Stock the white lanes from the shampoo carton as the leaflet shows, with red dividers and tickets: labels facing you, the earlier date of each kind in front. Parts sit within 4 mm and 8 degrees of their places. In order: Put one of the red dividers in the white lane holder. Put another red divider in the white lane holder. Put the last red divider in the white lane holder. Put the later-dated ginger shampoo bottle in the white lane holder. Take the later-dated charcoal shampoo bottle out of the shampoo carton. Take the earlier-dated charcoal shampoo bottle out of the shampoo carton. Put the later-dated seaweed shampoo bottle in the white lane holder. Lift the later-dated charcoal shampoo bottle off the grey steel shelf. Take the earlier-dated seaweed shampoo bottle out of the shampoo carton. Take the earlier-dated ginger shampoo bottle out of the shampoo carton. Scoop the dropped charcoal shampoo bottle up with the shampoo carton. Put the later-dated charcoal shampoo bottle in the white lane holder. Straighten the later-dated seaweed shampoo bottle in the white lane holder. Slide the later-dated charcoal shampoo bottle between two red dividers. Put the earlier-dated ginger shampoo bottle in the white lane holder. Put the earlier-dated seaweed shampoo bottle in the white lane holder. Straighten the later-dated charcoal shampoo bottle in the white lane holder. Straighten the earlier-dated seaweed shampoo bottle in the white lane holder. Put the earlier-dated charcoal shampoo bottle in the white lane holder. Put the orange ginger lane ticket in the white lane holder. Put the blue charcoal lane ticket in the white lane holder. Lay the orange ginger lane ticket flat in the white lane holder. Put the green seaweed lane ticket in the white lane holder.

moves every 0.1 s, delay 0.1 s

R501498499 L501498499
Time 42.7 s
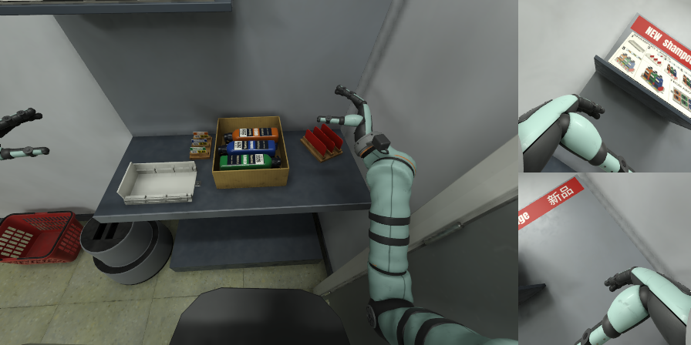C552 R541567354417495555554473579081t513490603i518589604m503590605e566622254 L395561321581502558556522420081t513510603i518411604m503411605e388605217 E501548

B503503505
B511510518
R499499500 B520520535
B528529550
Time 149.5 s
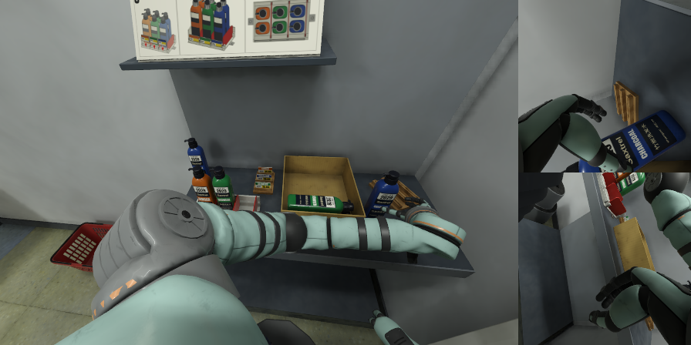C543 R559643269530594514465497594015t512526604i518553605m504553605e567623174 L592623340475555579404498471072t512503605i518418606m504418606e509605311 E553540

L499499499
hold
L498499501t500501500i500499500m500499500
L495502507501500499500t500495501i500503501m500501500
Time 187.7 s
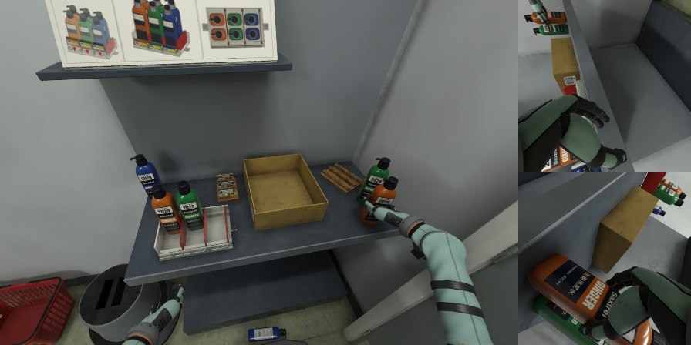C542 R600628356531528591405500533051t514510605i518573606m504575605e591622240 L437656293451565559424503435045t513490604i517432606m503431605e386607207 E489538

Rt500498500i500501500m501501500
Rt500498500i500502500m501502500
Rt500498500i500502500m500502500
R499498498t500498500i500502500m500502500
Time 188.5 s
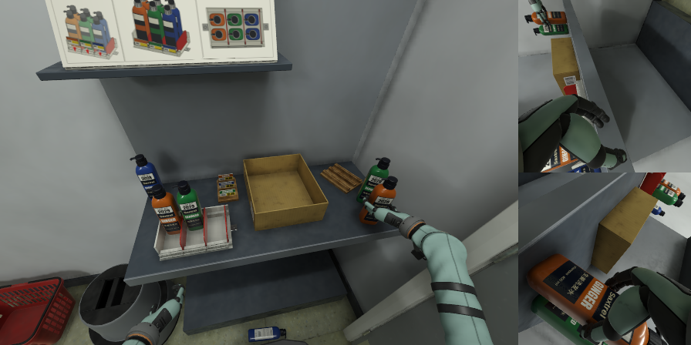C542 R600627355531528591405500533059t514506605i518577605m504578605e591622239 L437656293451565559424503435045t513490604i517432606m503431605e386607207 E489538

R492492477t500495500i500499500
R486491477500500498500t499496500i499500500
R478493485500499495500e487505486
R470495501499499492500t499506500i500495500m500495500e482508503
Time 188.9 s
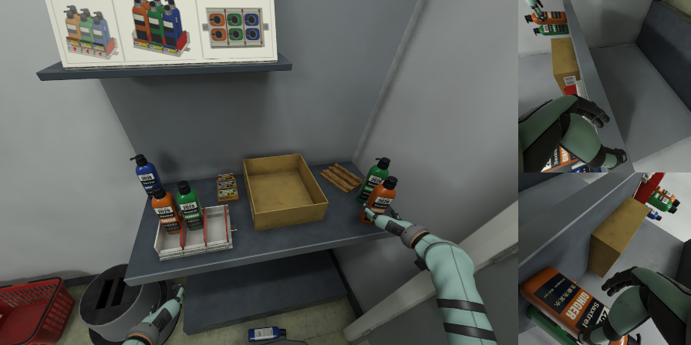C542 R595625346532528591406503533063t513502605i518577605m503578605e590622231 L437656293451565559424503435045t513490604i517432606m503432605e386607207 E489538

R464497518496499489500t500511500i500489500m500489500e481510523
R461497532492499489500t500511500i500488500m500488500e480510541
R461495539488499490500t500510500i500488500m500488500e481506554
R463491542485499493500t500505500i500495500m500495500e484498564
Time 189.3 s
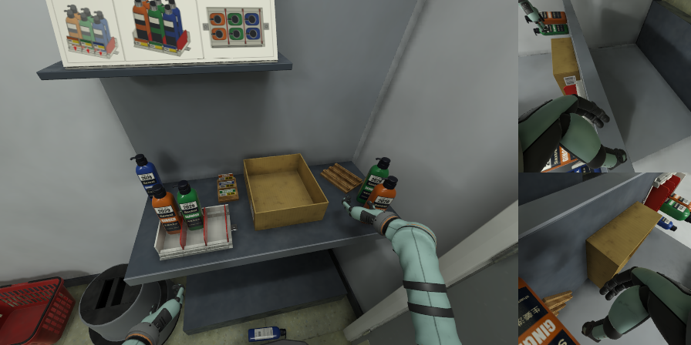C542 R579624356535530589407520530043t513511605i518566605m503567606e581626240 L437656293451565559424503435045t513490604i517432606m503432605e387607207 E489538

R467487542482498496500i500496500m500495500e490489570
R470485542480494501500t500503500e496479573
R471483542479489507500t500503499i500497499m500498499e500469572
R473486537483484511500t501516496i500489497m500494498e500466561
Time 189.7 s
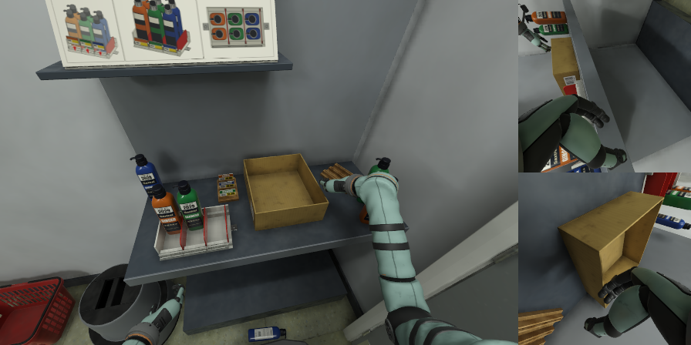C542 R564620374530553579406529516033t513516605i518561605m503561606e577622270 L437656293452565559424503435045t513490604i517432606m503431605e387607207 E489538

R475492529489480513500t500503500i500498500m500499500e498470546
R480499520494481513500t499498501i500503501m500501501e497478530
R488503512498485511500e497486518
R494504506500491507500
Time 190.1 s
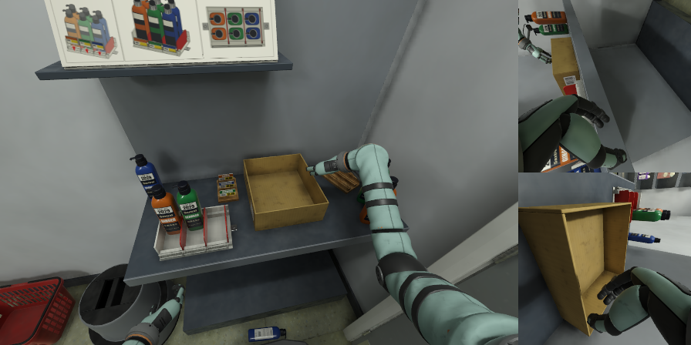C542 R553618386498568574402512487026t513520604i518559605m503560605e576609291 L437656293452565559424503435045t513490604i517432606m503432605e387607206 E489538

R498501501501496503500t500499500
R500499499
hold
hold
hold
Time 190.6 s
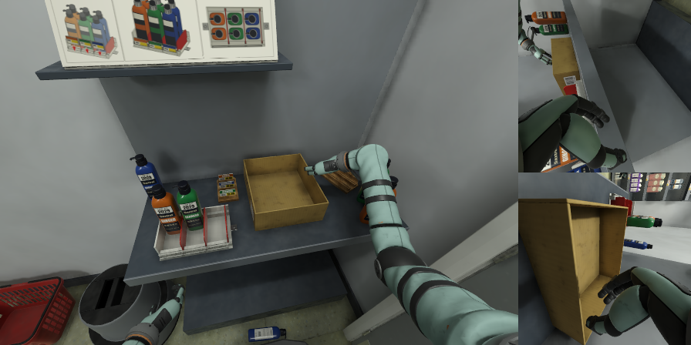C542 R552619387491567574402508481030t512518605i518561605m503561606e575607293 L437656293452565559424503435045t513490604i517432606m503432605e387607207 E489538

hold
R501500499
hold
R501499499
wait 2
R499506502t500503500i500497500m500497500
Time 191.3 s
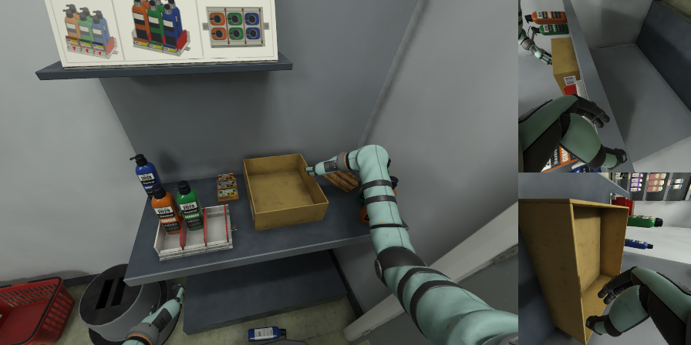C542 R552620387491567574402508481030t512518605i518561605m503561606e575607293 L437656293452565559424503435045t513490604i517432606m503432605e387607207 E489538

R498513505t501507499i500496499m500497499
R498516507500500499500t500502500i500498500m500497500
R497518507i500499500m500499500
R497517507
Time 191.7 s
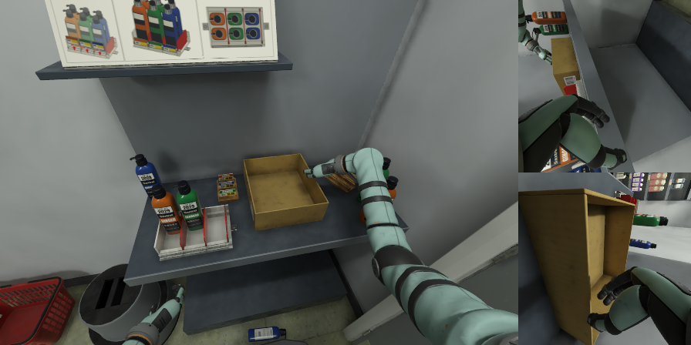C542 R552625390491567574402509481023t513523604i518557605m503558605e574607294 L437656293452565559424503435045t513490604i517432606m503432605e387607207 E489538

R498515506t500502500i500498500m500497500
R499512505t500505500i500495500m500495500
R499508503m500495500
R499504501t500504500i500495500m500495500
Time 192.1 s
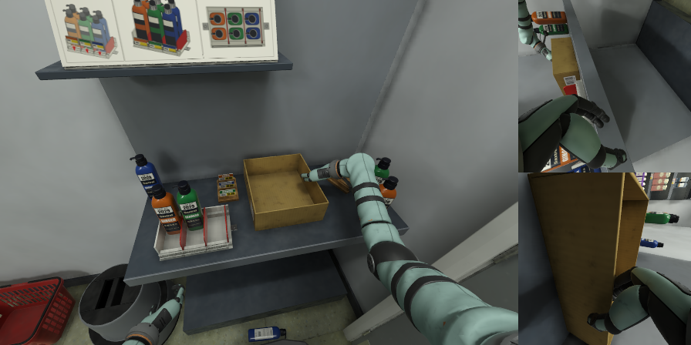C542 R551633393492567574402509481020t513523605i518556605m503555605e572605296 L437656293452565559424503435045t513490604i517432606m503432605e387607207 E489538

Rt500504500i500495500m500495500
Rt500504500i500495500m500495500
Rt500505500i500495500m500494500
Rt500505500i500495500m500494500
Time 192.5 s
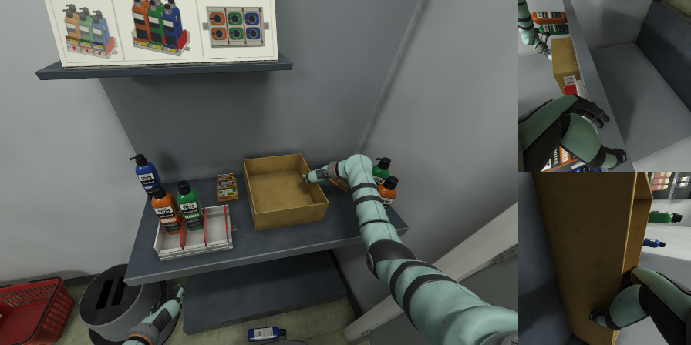C542 R550634394492567574402509481009t513528605i518550605m503549606e571605296 L437656293452565559424503435045t513490604i517432606m503431605e387607207 E489538

Rt500505500i500495500m500494500
Rt500501500i500495500m500498500
Rt501509497i500495498m500497498
Rt502518492i499490494m500495496
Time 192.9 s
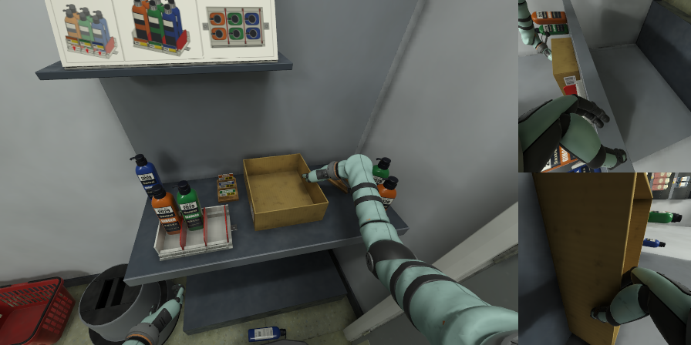C542 R550634394492567574402509481001t513531605i518545606m503544606e571605296 L437656293452565559424503435045t513490604i517432606m503432605e387607207 E489538

Rt503525488i499487492m501493495
Rt502523489
Ri498485493m501491496
hold
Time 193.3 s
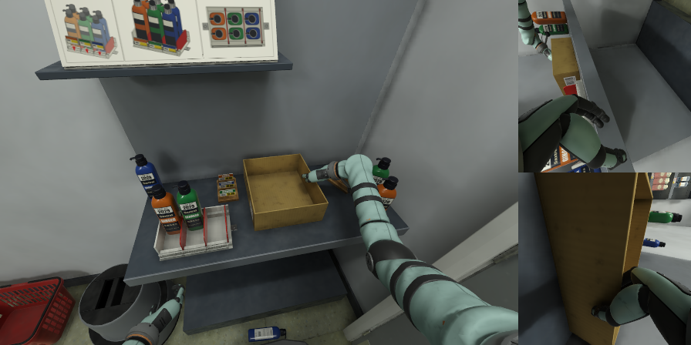C542 R550634394492567574402509481000t514533604i520545605m504544605e571605296 L437656293452565559424503435045t513490604i517432606m503432605e387607207 E489538

hold
R500492500501500498500
R500485500502499495500
R500480499502499493500
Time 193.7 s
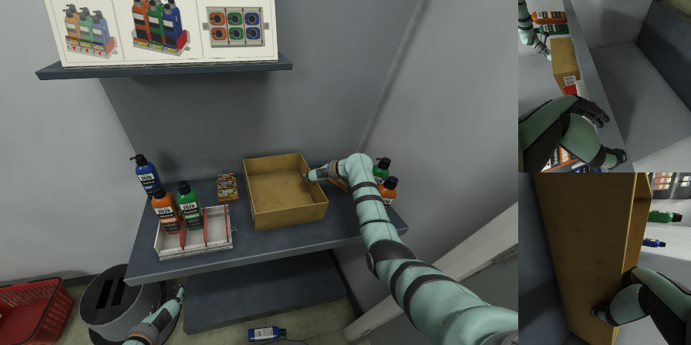C542 R550632394493567574403511481000t514533604i520544605m505544605e571605296 L437656293452565559424503435045t513490604i517432606m503432605e387607207 E489538

R499479498501500493500
R498479498501500492500
R498479498502500492500
R499478498502500492500e498497503
